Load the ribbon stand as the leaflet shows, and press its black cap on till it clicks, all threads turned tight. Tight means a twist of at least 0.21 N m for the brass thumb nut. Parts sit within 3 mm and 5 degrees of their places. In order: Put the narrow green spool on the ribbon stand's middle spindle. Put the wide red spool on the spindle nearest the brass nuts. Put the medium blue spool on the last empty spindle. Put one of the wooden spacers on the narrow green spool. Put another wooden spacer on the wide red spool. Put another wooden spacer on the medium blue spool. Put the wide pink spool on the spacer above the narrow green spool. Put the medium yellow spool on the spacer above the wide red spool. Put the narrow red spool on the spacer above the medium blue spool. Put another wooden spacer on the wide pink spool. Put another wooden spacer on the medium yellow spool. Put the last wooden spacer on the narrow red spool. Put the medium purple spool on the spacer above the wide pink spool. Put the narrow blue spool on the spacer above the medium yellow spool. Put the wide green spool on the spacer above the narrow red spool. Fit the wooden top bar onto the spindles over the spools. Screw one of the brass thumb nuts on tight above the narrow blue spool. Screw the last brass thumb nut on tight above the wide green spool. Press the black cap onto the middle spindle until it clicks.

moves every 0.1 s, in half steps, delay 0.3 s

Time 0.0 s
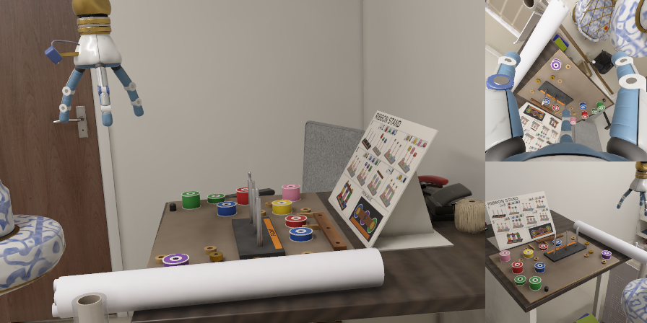C512 R431533502501600500468500595142t500418647i571541647m429541647e354472528

hold
B503500500
B510501501
B519502502
B527503503
B534504504
B539505505
B541505505
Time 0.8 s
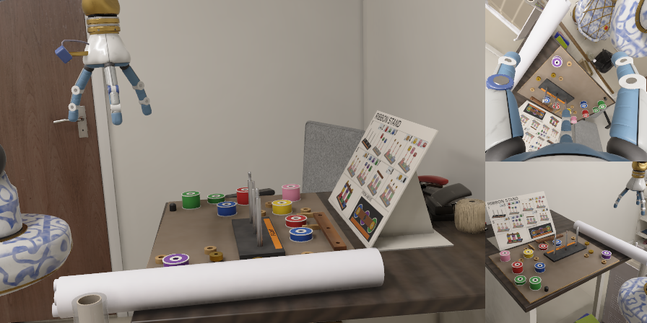C512 R438533505501600500468500595142t500418647i571541647m429541647e361472531

B541505505
B539505505
B535504504
B529503504
B522503503
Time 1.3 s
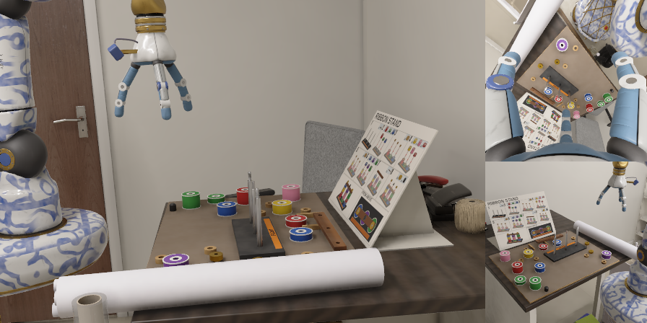C512 R457533516501600500466500594142t500418647i571541647m429541647e377472539

B513502501
hold
hold
hold
hold
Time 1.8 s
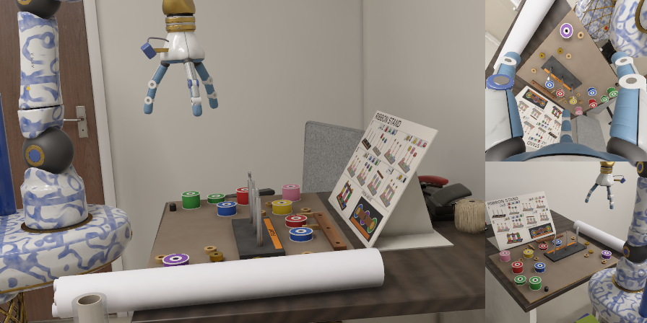C512 R469533523500600500465500594142t500418647i571541647m429541647e390472546

hold
hold
hold
R501508514500504500500t500502500i499499500m501499500
R500518534500510500500t500507500i494497500m506497500
R502530560500514500500t500512500i490494500m510494500
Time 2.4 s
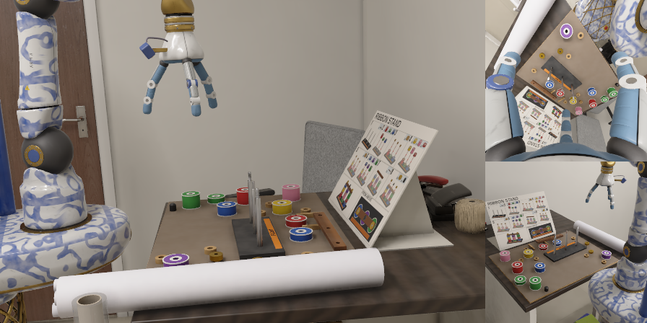C512 R468533522501600500465500594142t500418647i571541647m429541647e390472546

R505542581500516500500t500511500i490495500m510495500
R506548592500518500500t500509500i491495500m509495500
R504550596500520500500t500506500i491495500m509495500
R504550596502520499500t500505500i491494500m509494500
R506550595502518499500t500505500i491495500m509495500
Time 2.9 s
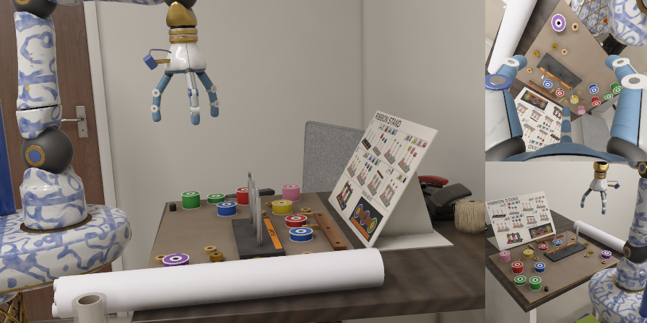C512 R469540535500600500475500597126t500429647i561535647m439535647e388472547

R506550595502518499500t500506500i491495500m509495500
R506552595502518499500t500507500i491495500m509495500
R506550595502518499500t500508500i491494500m510494500
R506550595502518499500t500508500i491495500m509495500
R506550595502518499500t500508500i496498500m504498500
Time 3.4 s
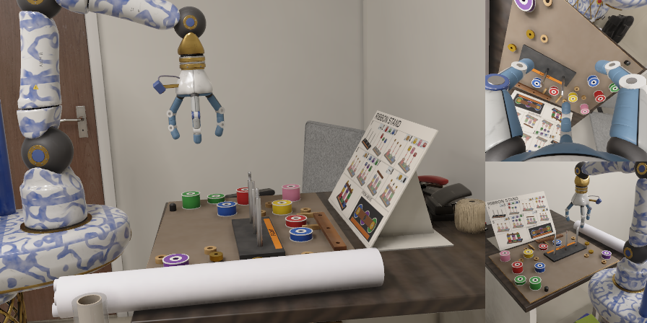C512 R470555565500600500495500600097t500440647i547527647m453527647e393473550

R507550597502520499500t500508500i497498500m503498500
R508550596502520499500t500509500
R508550596502518499500t500505500
R508550596502518499500t500501499i498499499m502499499
R507550597502518499500t500501500i499500500m500500499
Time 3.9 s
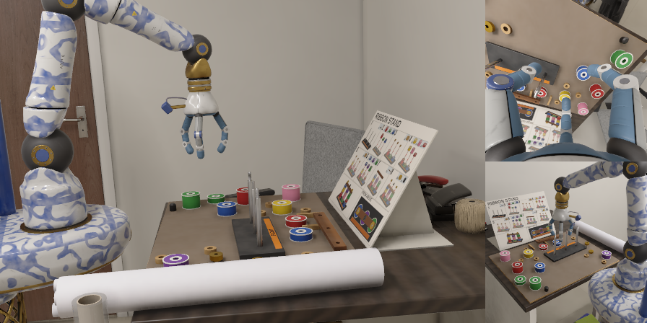C512 R471568589500600500511500599077t500451647i539523647m461523647e404475553

R507552597502518499500
R507552594502520499500t500502500
R507552594503520498500
R506550592503518498500
R506546580502514499500
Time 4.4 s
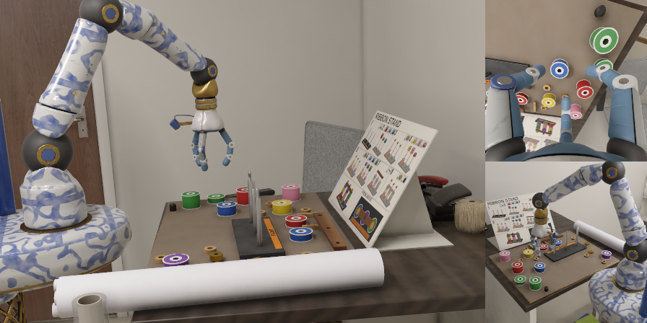C512 R472583616500600499529501596071t500456647i537522647m463521646e421482565

R507540564502508499500
R506530542502504499500
R505518524
R502508509
R501502502
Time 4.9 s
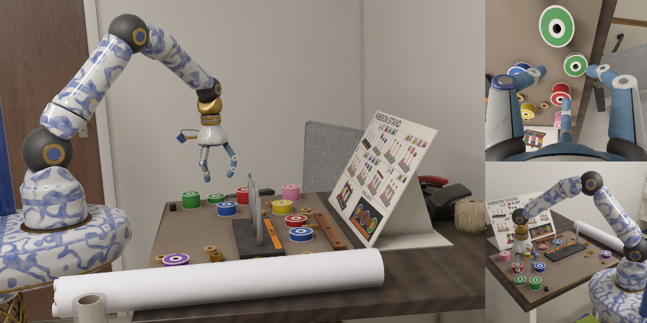C512 R473597640500600500543500590070t500457647i537522647m462522646e431495583

hold
hold
hold
R497512502
R495528504501502502500
R497546502
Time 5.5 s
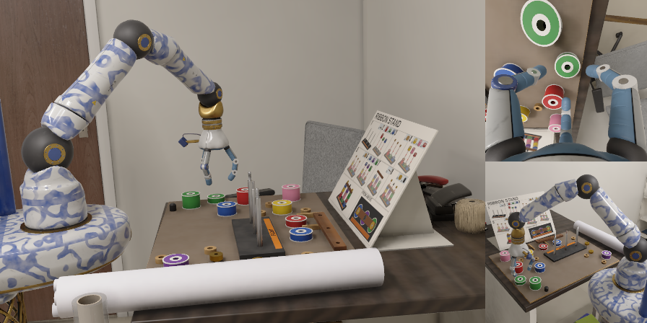C512 R473599643501600500543499590070t500457647i537522647m462522646e432496584

R498556501t500503500i497498500m502499501
R497548500t500505500i496497500m504498501
R499530498m504498500
R500514500t500502499i497498499
Rt500506499i491495498m508495498
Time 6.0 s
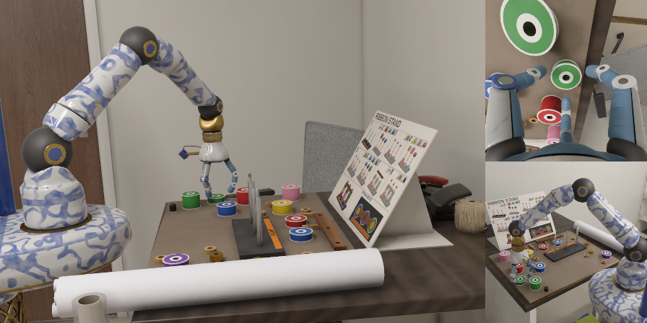C512 R473611643500600501544500590066t500459647i535521647m464521647e435501587

Rt500501500i499500500m501499500
Rt500501500i499499500m501499500
Rt500504501i497498501m503498501
Rt500504500
Rt500504500i496498500
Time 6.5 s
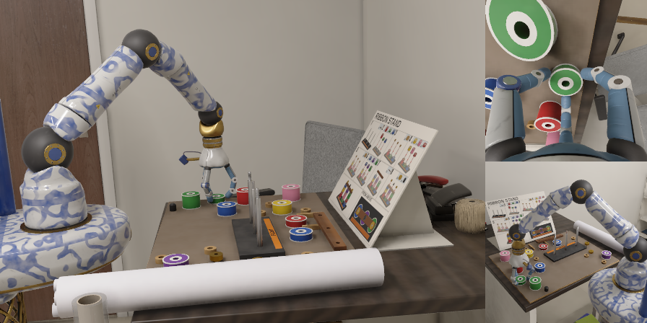C512 R473612643500600501544499590056t500464646i531518646m469518646e435502588

Ri497498499m503498499
Rt500507498i491495497m509495497
Rt500512496i485492494m515492494
Rt500513496i484491494m515491494
R499498498t500512496
R501486494
R505472484
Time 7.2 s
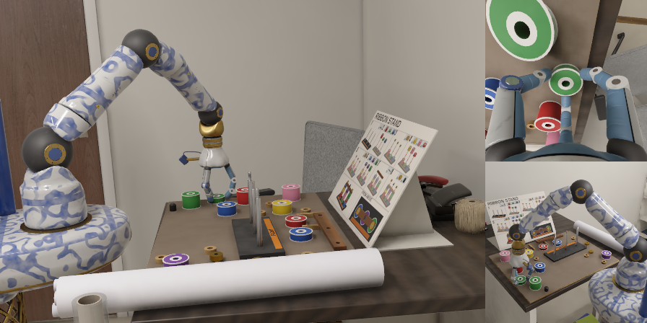C512 R473612643500600501544499590050t500467646i528516647m471516646e435502588

R512456459m515492495
R521446435
R525444419
R526444411
R526444411
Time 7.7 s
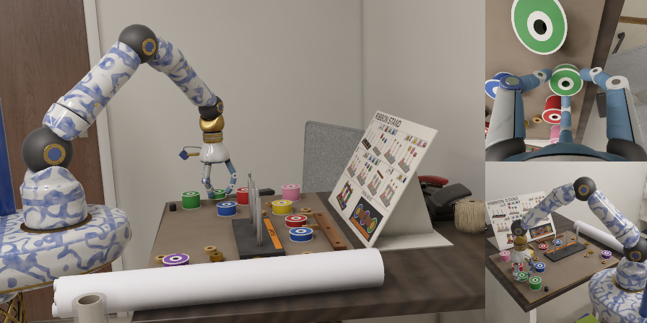C512 R474607639500600501544499590049t500467646i527516646m471516646e434498583

R528446410
R528448407
R528448407
R528448407
R528448410498500501500
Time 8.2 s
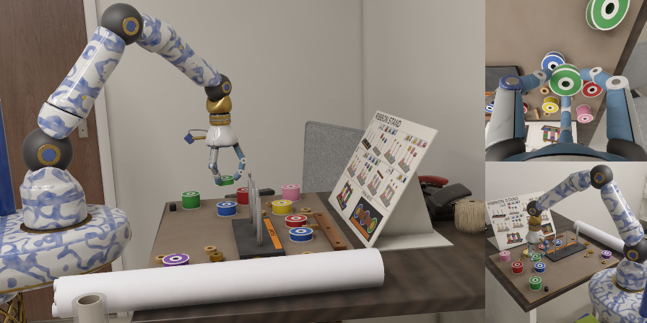C512 R482591615500600502544498590049t500467646i528516646m471516646e428487567

R530450409
R528454407
R529456404
R529460404
R530470403
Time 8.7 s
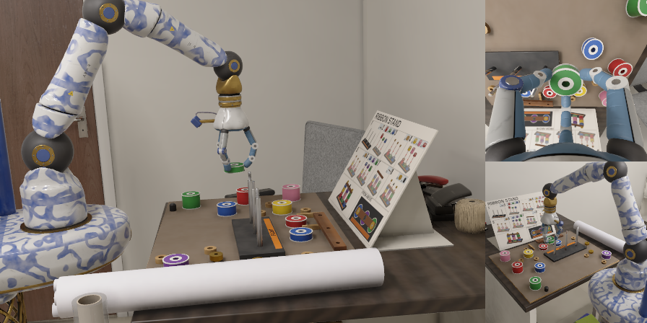C512 R490577589500600501544499590049t500467646i528516646m471516646e422481555

R529486404
R525510419i486490494
R519530444
R510534470
R503526490
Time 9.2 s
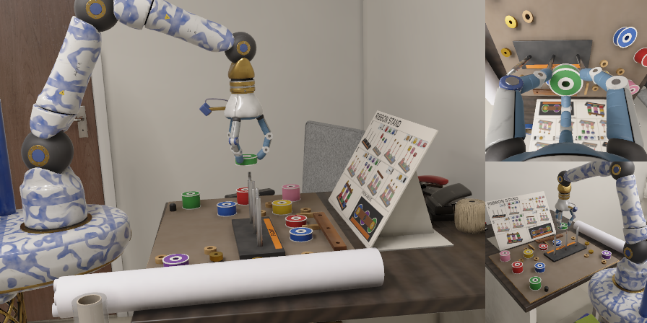C512 R498568562500600501544499590049t500467646i528516646m471516646e421480547

R499512498
hold
hold
hold
hold
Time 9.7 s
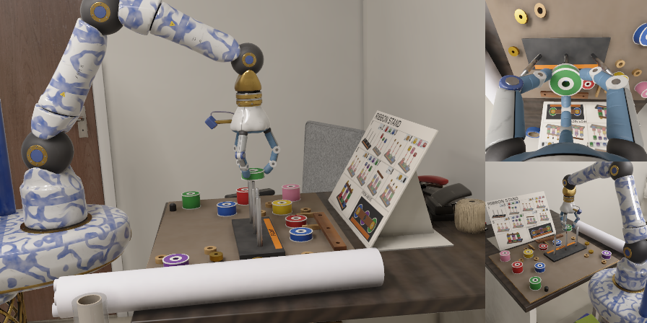C512 R501575554500600501544499590049t500467646i528516646m472516646e425482545

R500508503
R501516504
R501526502499498498500
R500532500
R500526500
R500518500
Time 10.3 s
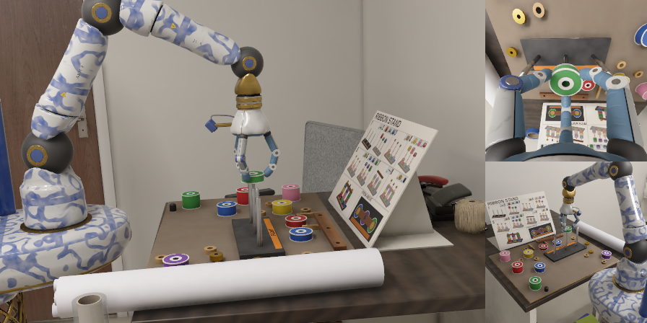C512 R501577554500600501543499590049t500467646i528516646m472516646e425483545

hold
R500502500
hold
hold
R498512501
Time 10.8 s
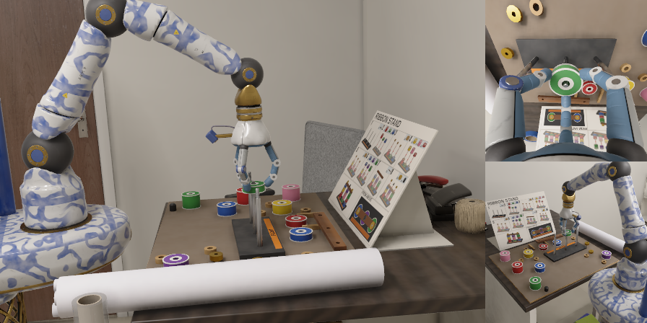C512 R501583554501600500543499590049t500467646i528516646m472516646e427484545

R498528501
R500552500
R500570500
R500570500
R500558500
R500538500
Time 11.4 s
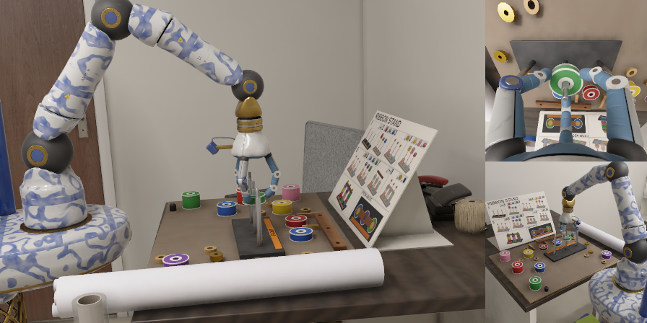C512 R501594554501600500543500590049t500467646i528516646m472516646e432487545

R500524500t500509497i489493496m511493496
Rt500503499i496498499m504498499
R500502500t500499500i501500500m499500500
Rt500499500i501501500m499501500
Rt500498500i501501500m499501500
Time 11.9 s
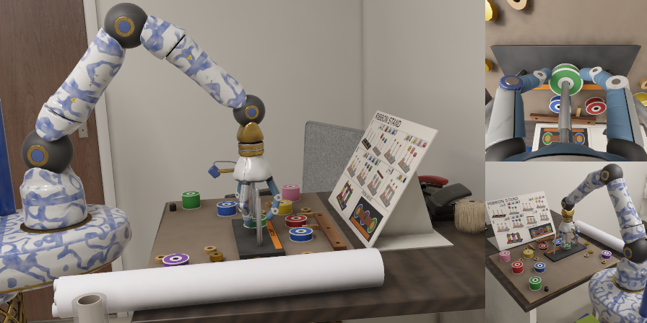C512 R501604554501600500543500590049t500467646i528516646m471516646e437490545

Rt500498500i502501500m498501500
Rt500494500i506503500m495503500
Rt500495500
Ri504503500
hold
R500496500
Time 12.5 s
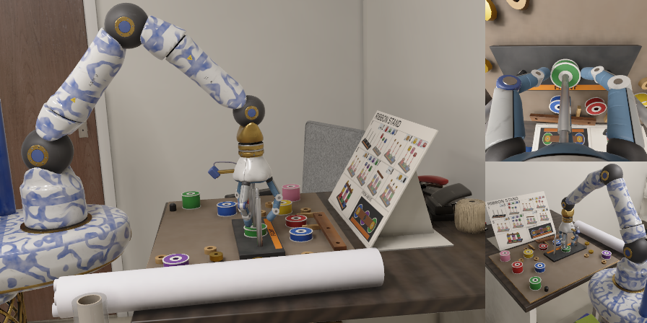C512 R501604554501600500543500590057t500463646i531518647m468518646e437490545

R500482500
R498464501
R499434506
R499408513t500498500i502501500m498501500
R499400526
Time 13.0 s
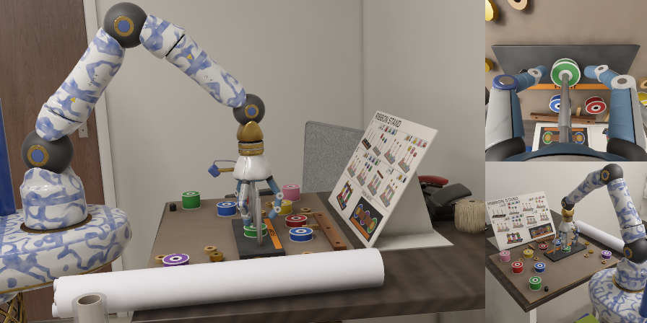C512 R501602554501600500543500590065t500459646i535520647m465520646e436489545

R498406541
R497424564
R496446585
R495478601
R494506606
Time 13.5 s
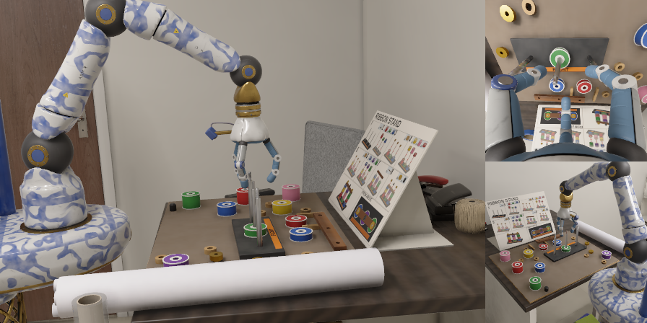C512 R500577562501600500543499590069t500458646i537521647m463521646e425482548

R494526604
R495536601
R494542599e532526533
R494546599
R494548596
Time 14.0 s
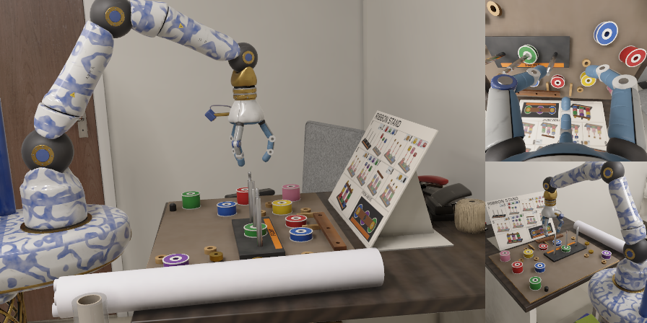C512 R499574587501600500543500590069t500458646i537521647m463521646e428484556

R494548596503500500500
R494546596
R494546594
R495542581502502499500
R496536565
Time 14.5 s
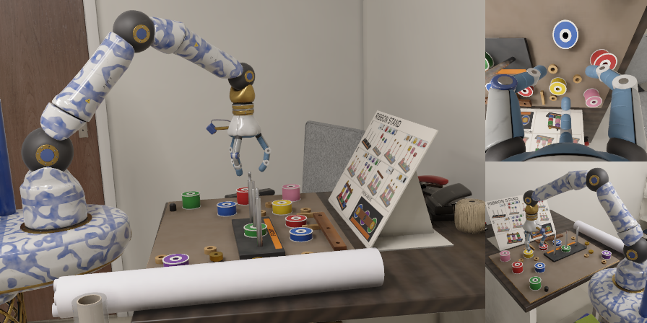C512 R497587615500600500543500590069t500458646i537521647m463521646e437493568

R496526542
R498518524
R500508510
hold
hold
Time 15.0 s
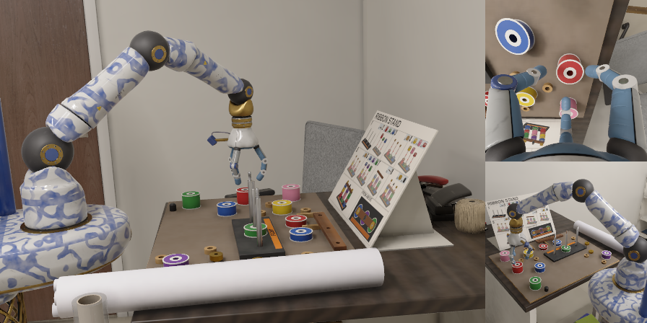C512 R495598635500600500544500590069t500458646i537521647m463521646e442504581

hold
hold
R500516497
R500530497t500502500i498499500m502499500
R502534499500498500500t500501500
R499528498t500506500i492496499m507496499
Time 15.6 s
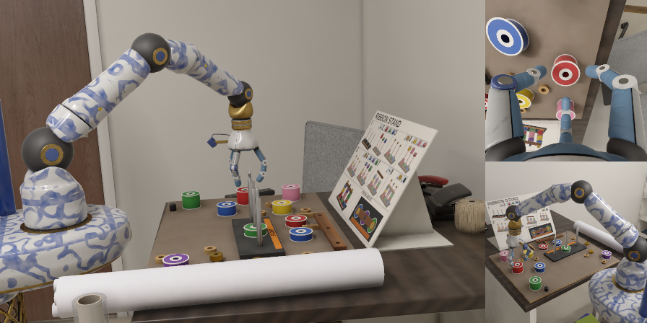C512 R495600636500600501544499590069t500458646i537521647m463521646e442505582

R499516498t500503500i497498500m503498500
R500504500t500505499i494497499m506497499
Rt500501500i501500500m499501500
Rt500502500i499499500m501499500
Rt500503501i497498501m503498501
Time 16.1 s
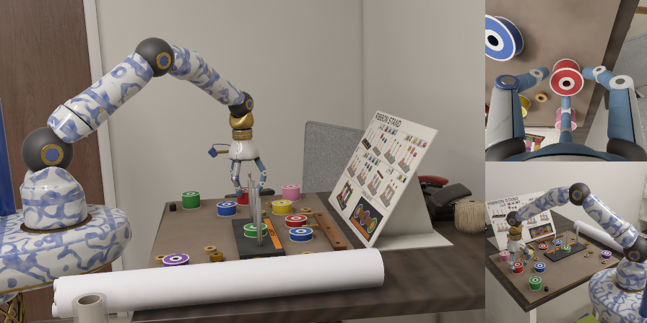C512 R495607636500600501543499590059t500462646i532519646m468518646e444507583

Rt500504501m503498501
Rt500504500i496498500m504498500
Rt500501500i498499500m501499500
Rt500505498i492496497m507496497
Rt500510497i486492495m513493495
Rt500512496i484491494m516491494
R500498500m515492495
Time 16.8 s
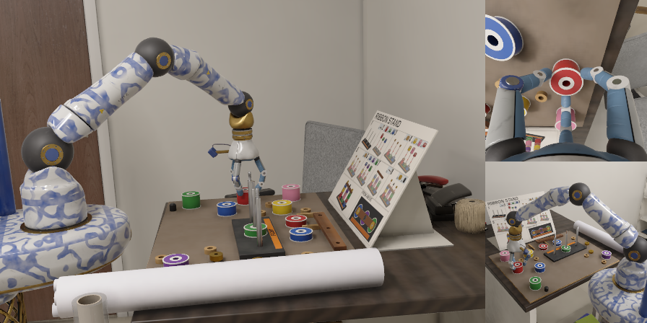C512 R495607636500600501543499590052t500466647i529517647m470517647e444507583

R500484500
R499466498
R500440490
R502418479
R501412464
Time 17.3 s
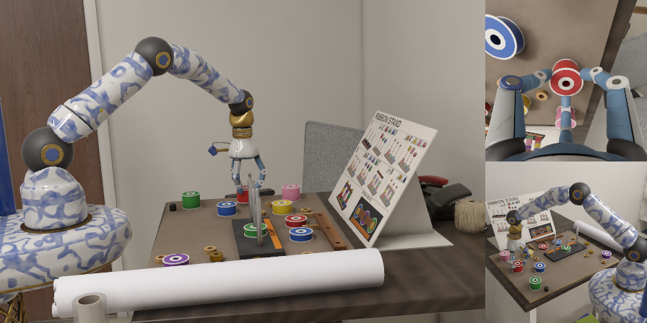C512 R495604636500600501543499590049t500468646i528516646m472516646e443507583

R503416450
R504426435
R506436424
R504448415498502501500
R505456409
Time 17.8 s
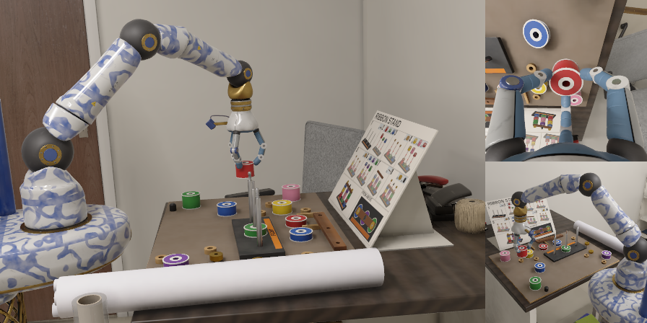C512 R496583626500600501543499590049t500468646i528516646m472516646e438497575

R507464405
R506472404
R506478401
R506482401
R506486401
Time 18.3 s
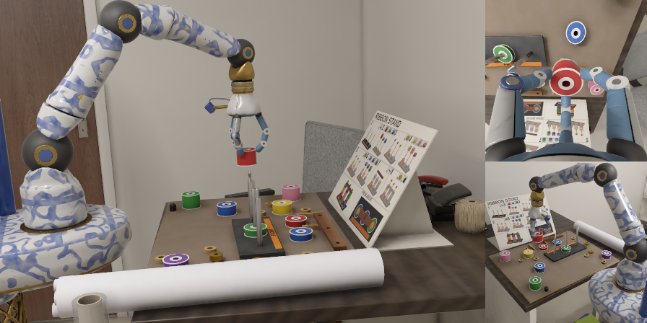C512 R498569599500600501544499590049t500468646i528516646m472516646e429485560

R505490399
R507490398
R508492400
R506492401
R506494401
